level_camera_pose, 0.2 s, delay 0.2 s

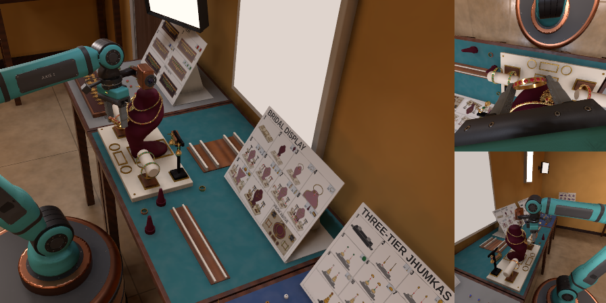R -303 916 1345, 10 98 -16, -73 18 66, 63. Camera 1125, 4 60 80, 100 -6 0
R424729586510598484427518566063

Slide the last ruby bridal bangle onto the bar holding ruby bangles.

R411726602509595471411521540054
